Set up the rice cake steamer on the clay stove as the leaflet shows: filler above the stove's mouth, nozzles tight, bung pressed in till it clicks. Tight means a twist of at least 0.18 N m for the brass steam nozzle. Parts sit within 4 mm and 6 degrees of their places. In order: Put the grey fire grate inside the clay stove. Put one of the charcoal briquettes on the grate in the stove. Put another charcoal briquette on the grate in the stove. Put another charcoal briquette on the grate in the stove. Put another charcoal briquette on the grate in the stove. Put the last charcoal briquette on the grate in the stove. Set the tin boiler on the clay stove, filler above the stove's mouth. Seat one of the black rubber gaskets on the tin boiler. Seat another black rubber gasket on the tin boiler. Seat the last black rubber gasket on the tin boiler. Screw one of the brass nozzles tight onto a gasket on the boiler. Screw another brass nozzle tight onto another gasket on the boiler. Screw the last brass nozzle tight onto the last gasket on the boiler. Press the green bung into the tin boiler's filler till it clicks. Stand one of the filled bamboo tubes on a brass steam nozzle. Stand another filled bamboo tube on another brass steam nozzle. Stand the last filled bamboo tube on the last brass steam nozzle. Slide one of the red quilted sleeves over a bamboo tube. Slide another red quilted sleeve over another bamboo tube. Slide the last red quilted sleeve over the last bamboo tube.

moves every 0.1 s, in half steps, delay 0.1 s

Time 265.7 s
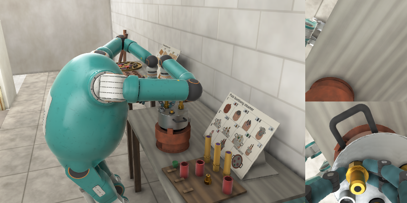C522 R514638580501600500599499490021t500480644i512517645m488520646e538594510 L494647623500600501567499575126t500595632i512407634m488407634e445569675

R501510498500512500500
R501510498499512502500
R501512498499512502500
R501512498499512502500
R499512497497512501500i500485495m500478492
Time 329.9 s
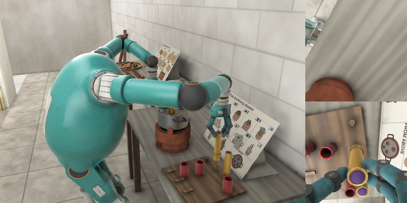C522 R569641507500600500596500529019t500482645i512517647m488518646e529575443 L494647623500600501567499575126t500595632i512407634m488407634e445569675

R479402530
R469410543
R459420554
R451432564
R446444571
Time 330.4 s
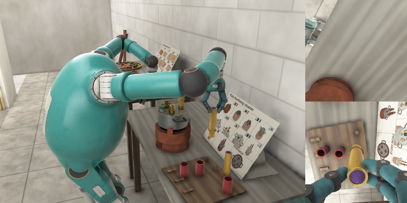C522 R562616516500600500596500529019t500482645i512517647m488518646e531565448 L494647623500600501567500575126t500595632i512407634m488407634e445569675

R444452576500498500500e518472555
R442460580
R440464581
R440466581
R440466581
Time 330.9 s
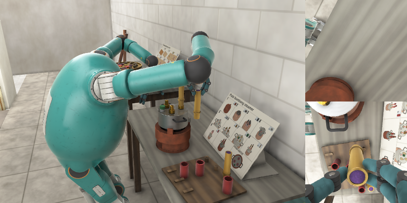C522 R547603537501600500595500530019t500482645i512517647m488518646e535559464 L494647623500600501567500575126t500595632i512407634m488407634e445569675

R440468581
R439466583
R439466583e493466582
R439468583
R438470580
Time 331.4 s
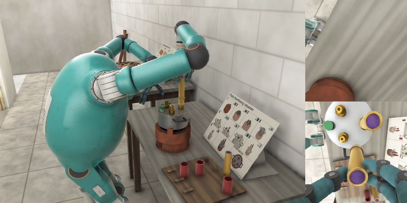C522 R530594559500600499595500530019t500482645i512517647m488518646e537552486 L494647623500600501567500575126t500595632i512407634m488407634e445569675

R442482575
R449498569
R461516551
R478530526
R492528509
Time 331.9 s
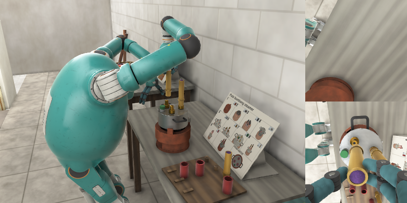C522 R516591578501600499595500530019t500482645i512517647m488518646e532548506 L494647623500600501567500575126t500595632i512407634m488407634e445569675

R498514504502498501500
hold
hold
hold
R500502500
R498506499499500497500
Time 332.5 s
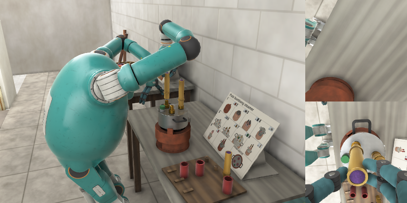C522 R514595579500600500595500531019t500482645i512517647m488518646e533550507 L494647623500600501567500575126t500595632i512407634m488407634e445569675

R497510501
R497510501
R500512500
R500512500
R500512500
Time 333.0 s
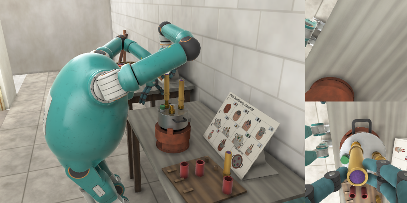C522 R514597579501600499595499531019t500482645i512517647m488518646e533550508 L494647623500600501567500575126t500595632i512407634m488407634e445569675

R500512500
R500512500
R500510500
R500510500
R500510500
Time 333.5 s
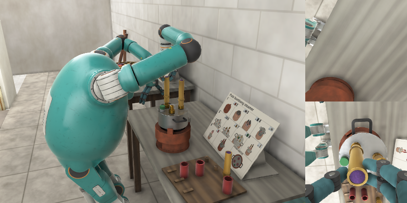C522 R514601579501600499595499531019t500482645i512517647m488518646e534552508 L494647623500600501567500575126t500595632i512407634m488407634e445569675

R500512500
R500512500
R500510500
R500506500
hold
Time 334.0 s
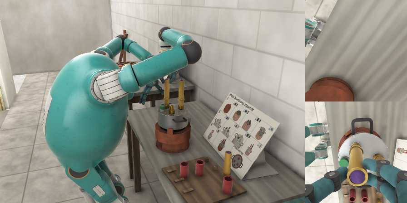C522 R514604579501600499595499531019t500482645i512517647m488518646e534554508 L494647623500600501567500575126t500595632i512407634m488407634e445569675

hold
Rt500505498i500495498m500496499
Rt500499500i500499500m500499500
Rt500499500i500502500m500502500
Rt500498500i500503500m500503500
Rt500497500i500504500m500504500
hold
Ri500503500m500501500
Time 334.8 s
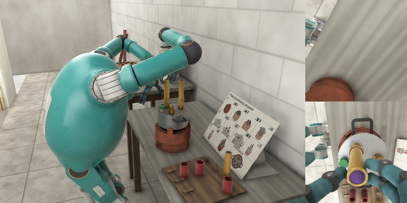C522 R514604579501600499595499531026t500478645i512521647m488521646e534554508 L494647623500600501567500575126t500595632i512407634m488407634e445569675

hold
R500488500t500499500m500501500
R500468500i500501500e492476499
R507452490
R520446469m500501500
R535462448
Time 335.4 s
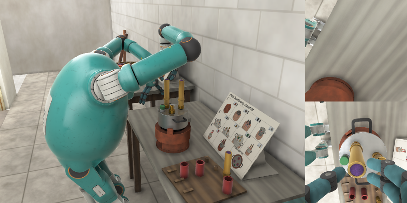C522 R515598578502600499595499531030t500476645i512523647m488523647e533550507 L494647623500600501567500575126t500595632i512407634m488407634e445569675

R549492430
R559518418
R559528417
R557532418
R554532419
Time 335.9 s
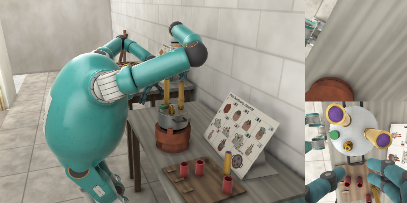C522 R528597560501600500595499531030t500476645i512523647m488523647e537553487 L494647623500600501567500575126t500595632i512407634m488407634e445569675

R557532418500502500500e495520415
R557532418e490518417
R557532418e486522420
R556532420e483522428
R556530420e479516432
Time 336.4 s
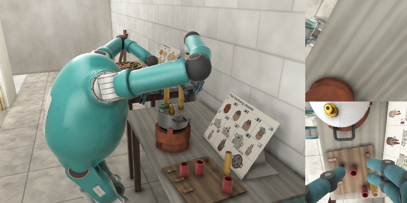C522 R543606538501600500595499530030t500476645i512523647m488523647e536559464 L494647623500600501567500575126t500595632i512407634m488407634e445569675

R557534418e477518436
R557532418499500502500e477518442
R556528420e474512448
R556534420
R555540421
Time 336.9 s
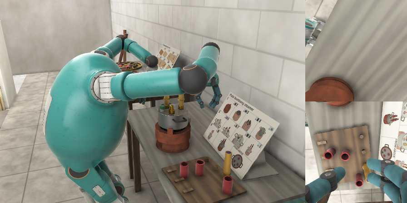C522 R558614516500600501595500530030t500476645i512523647m488523647e529564447 L494647623500600501567499575126t500595632i512407634m488407634e445569675

R553548422
R549556430
R544568438
R535580448
R525584461
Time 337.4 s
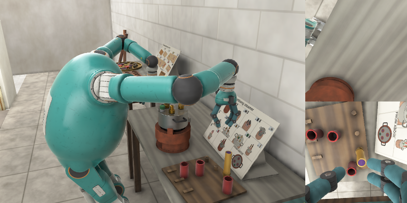C522 R572628496500600500595500530030t500476645i512523647m488523647e524569438 L494647623500600501567500575126t500595632i512407634m488407634e445569675

R518580473500502500500e502524496
R510570487e504516502
R504556495e507518505
R501532498
R500514500
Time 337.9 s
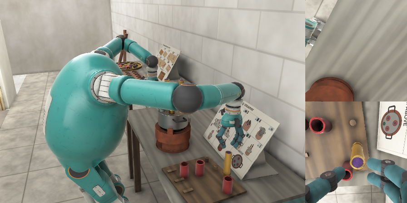C522 R577648489500600500596500530030t500476645i512523647m488523647e525575437 L494647623500600501567499575126t500595632i512407634m488407634e445569675

R500502500
R500500500
hold
R503506499
R503518499499498502500
R502528501
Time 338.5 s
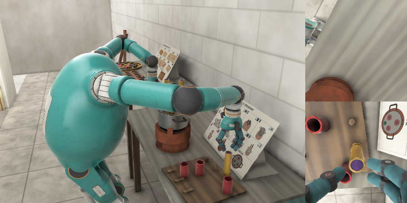C522 R577651489500600500596500530030t500476645i512523647m488523647e525576437 L494647623500600501567499575126t500595632i512407634m488407634e445569675

R502532501
R500528500
R500524500
R500514500
R500508500
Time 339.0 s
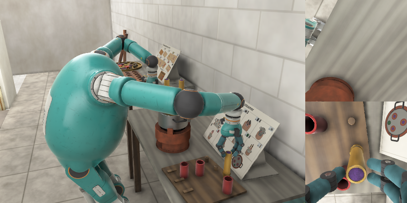C522 R577658489499600500595501530030t500476645i512523647m488523647e526580438 L494647623500600501567500575126t500595632i512407634m488407634e445569675

hold
hold
Rt500505500i500494500m500495500
hold
Rt500505500m500495500
Rm500495500
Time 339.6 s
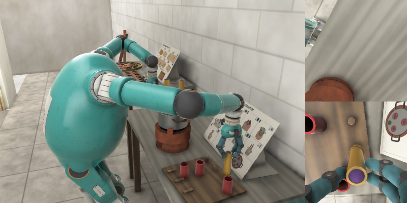C522 R577658489499600500595501530024t500479646i512520647m488520647e526580438 L494647623500600501567500575126t500595632i512407634m488407634e445569675

Rt500499500i500500499m500495500
Rt500503499i500497499m500498499
Rt500508497i500494498m500496498
Rt500510497i500493498
Rm500496498
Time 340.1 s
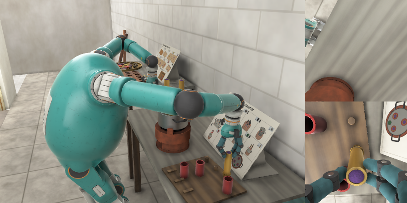C522 R577658489499600500595501530021t500480646i512518646m488518647e526580438 L494647623500600501567500575126t500595632i512407634m488407634e445569675

Rm500495498
hold
Ri500493498
Rt500508497m500494498
R500488500
R500466500t500509497i500492498
R498442504
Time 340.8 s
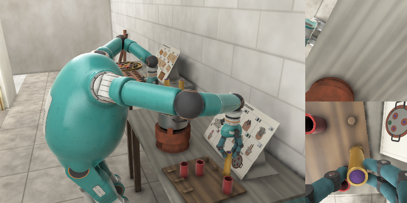C522 R577658489499600500595501530020t500481645i512518646m488518646e526580438 L494647623500600501567500575126t500595632i512407634m488407634e445569675

R495422507
R487412516t500510496m500493498
R476410531i500491497e497462503
R463418547e501462509
R453428560
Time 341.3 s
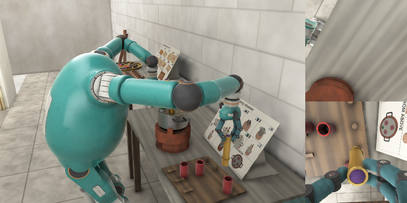C522 R574638493500600500595500530019t500482645i512518647m488518646e524572437 L494647623500600501567500575126t500595632i512407634m488407634e445569675

R448442567
R445448572500498500500
R442454575
R439456576500500500500
R440456574
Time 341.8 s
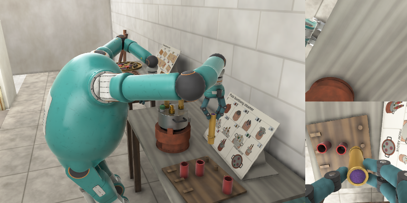C522 R560622511500600500595500531019t500482645i512518647m488518646e528567443 L494647623500600501567500575126t500595632i512407634m488407634e445569675

R442456575
R441456577e523476558
R441456577500498500500e521472563
R439456576e519474567
R442454575e516474570
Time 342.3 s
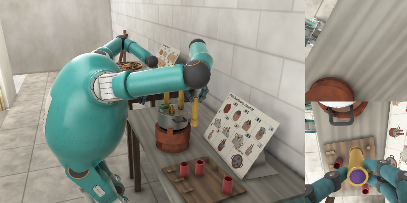C522 R544610532500600499595500531019t500482645i512518647m488518646e534561458 L494647623500600501567500575126t500595632i512407634m488407634e445569675

R442458575502500501500e512472575
R441456577
R443462572
R448464565
R458476552
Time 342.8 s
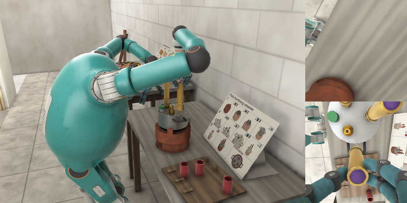C522 R528598552500600500595500532019t500482645i512518647m488518646e537553479 L494647623500600501567500575126t500595632i512407634m488407634e445569675

R468492539
R481504524
Rt500509497i500490496
R499500502
hold
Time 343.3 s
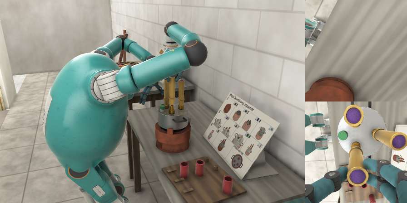C522 R520596561500600500595500531019t500482645i512517647m488518646e536551489 L494647623500600501567500575126t500595632i512407634m488407634e445569675

R500500500500498500500
R500500500
hold
R498502499
R497506497502500501500
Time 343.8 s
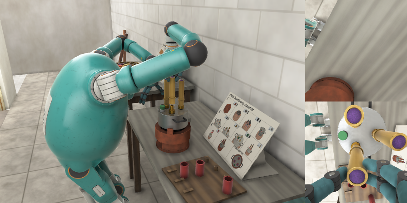C522 R520596561500600500595500532019t500481645i512517646m488517646e536551489 L494647623500600501567500575126t500595632i512407634m488407634e445569675

R498508495
R499510497503500499500
R500512500
R500512500
R500512500
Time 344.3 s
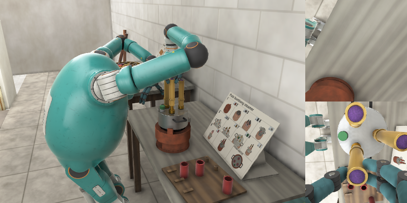C522 R520598560501600502595499532019t500481645i512517646m488517646e537552487 L494647623500600501567500575126t500595632i512407634m488407634e445569675

R500512500
R500510500
R500510500
R500512500
R500512500
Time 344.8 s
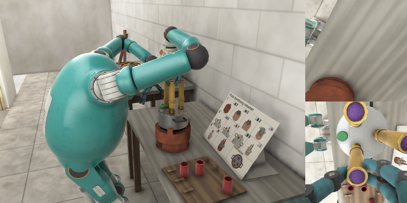C522 R520601560501600502595499532019t500481645i512517646m488517646e537554487 L494647623500600501567500575126t500595632i512407634m488407634e445569675

R500512500
R500510500
R500508500
R500504500
hold
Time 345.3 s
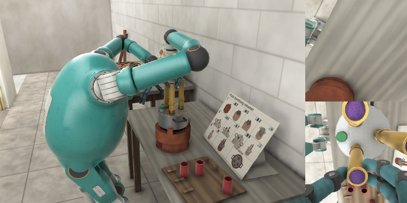C522 R520604560501600502595499532019t500481645i512517646m488517646e538555487 L494647623500600501567500575126t500595632i512407634m488407634e445569675

hold
R500502500t500506498i500494498m500496499
Rt500501500i500499500m500499500
Rt500499500i500501500m500501500
Rt500498500i500502500m500503500
Rt500497500i500503500m500504500
hold
Ri500502500
hold
R500490500t500494500i500507500m500506500
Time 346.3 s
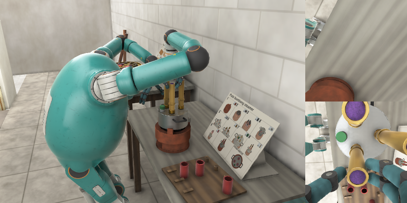C522 R520604560501600502595499532027t500477646i512521647m488522647e538556487 L494647623500600501567500575126t500595632i512407634m488407634e445569675

R500470500t500492500i500508500m500507500
R502458490
R507464464497502501500
R511488437496502500500e492488447
R513526423494502498500m500501500
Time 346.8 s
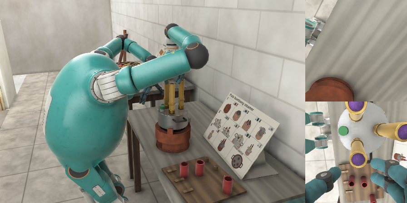C522 R521597555500600501595499532042t500470646i512529647m488529647e537552484 L494647623500600501567500575126t500595632i512407634m488407634e445569675

R514554417493504497500
R514568417490504498500
R516570418490504498500
R514568417490504498500
R514568417492504499500
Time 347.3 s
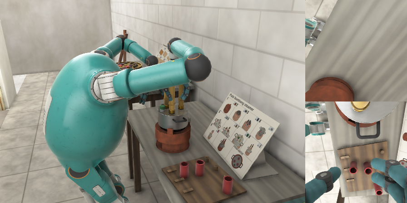C522 R525612533503600493596499529043t500469646i512529647m488529647e535558465 L494647623500600501567500575126t500595632i512407634m488407634e445569675

R513568419492502499500
R512570420490502498500
R513572423490504498500
R512578427492504499500
R511584433492504499500e477524453
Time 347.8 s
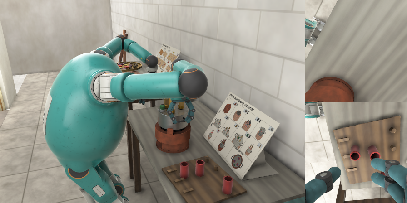C522 R528632511504599485597500526043t500469646i512529647m488529647e530566447 L494647623500600501567500575126t500595632i512407634m488407634e445569675

R510588441492504499500
R508594451491504496500
R505596463493502497500
R504590476492502499500
R503578484494502499500
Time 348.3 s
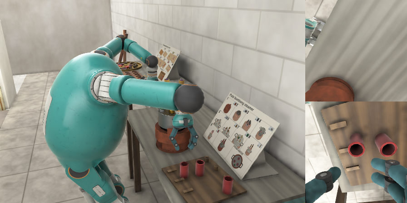C522 R531657497504597478597501523043t500469646i512529647m488529647e526576439 L494647623500600501567500575126t500595632i512407634m488407634e445569675

R501562492496502498500
R501542498
R500520500
hold
R500498500498500499500
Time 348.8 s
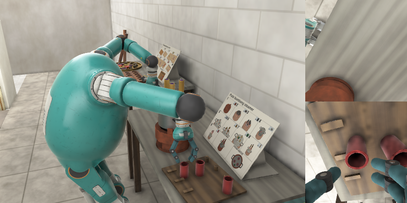C522 R531669496505597475598501522043t500469646i512529647m488529647e528584441 L494647623500600501567500575126t500595632i512407634m488407634e445569675

hold
hold
R499508502502506501500e503498503
R500518504503510499500
R500528504501508498500
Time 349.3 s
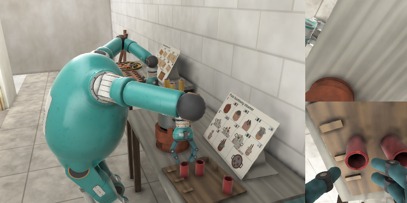C522 R531670496504597475598501519043t500469646i512529647m488529647e528584441 L494647623500600501567500575126t500595632i512407634m488407634e445569675

R501534503
R500532500500502500500
R500524500
hold
R500504500
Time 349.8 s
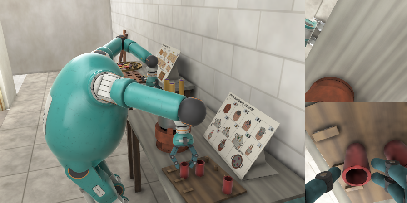C522 R531677496504597475599500516043t500469646i512529647m488529647e529589443 L494647623500600501567499575126t500595632i512407634m488407634e445569675

hold
Rt500505500i500495500m500495500
hold
Rt500505500i500495500m500495500
Rt500506500i500495500m500495500
Rt500501500i500495500m500495500
Rt500502500i500499500m500499500
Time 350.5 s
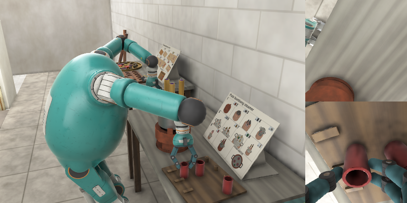C522 R531677496504597475599500516033t500474646i512524647m488524647e529589443 L494647623500600501567500575126t500595632i512407634m488407634e445569675

Rt500505498i500497499m500497499
Rt500510497i500495498m500495498
Rt500511497i500494498m500494498
Ri500493498m500493498
hold
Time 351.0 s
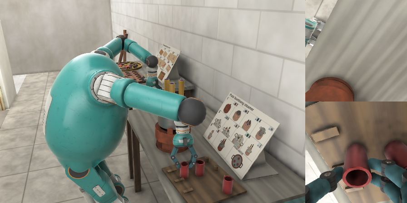C522 R531677496504597475599500516031t500476646i512524647m488524647e529589443 L494647623500600501567500575126t500595632i512407634m488407634e445569675

hold
R500478500
R500454500500498500500
R500430500502490501500
R500416500502484501500
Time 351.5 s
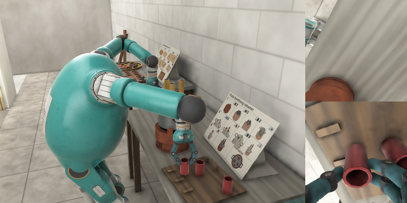C522 R531671496504597475598500517031t500476646i512524647m488524647e529586442 L494647623500600501567500575126t500595632i512407634m488407634e445569675

R500404500502478501500
R498398499502474501500e479436478
R498396499502472501500e475438476
R500394500504472502500e471442481
R500398504503474503500e475446487
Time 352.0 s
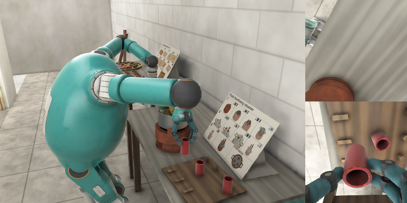C522 R531644496510597479592499539031t500476646i512524647m488524647e524571436 L494647623500600501567500575126t500595632i512407634m488407634e445569675

R503398512501474503500e483452493
R503402528501472503500
R502406540504472502500
R502414555504472502500
R506420568501474503500
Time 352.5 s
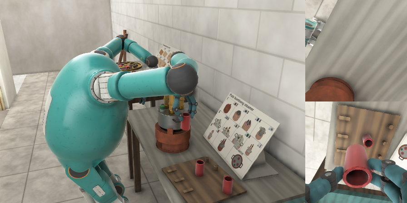C522 R531617503513598486579499561031t500476646i512524647m488524647e520559436 L494647623500600501567500575126t500595632i512407634m488407634e445569675

R506432579501474503500
R505440585503472503500
R505448589503472503500
R506454594503474503500
R507458596504474502500e523476588
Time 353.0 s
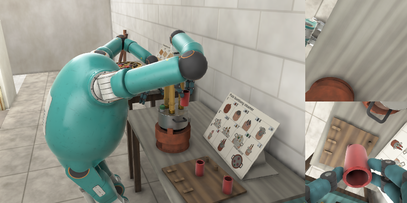C522 R533600526513599491561500579031t500476646i512524647m488524647e530554455 L494647623500600501567499575126t500595632i512407634m488407634e445569675

R507460596504472502500e509460586
R505460596503472503500e504464587
R505460596503472503500e504476587
R507462596503472503500e501482590
R506460594504472502500e489468582
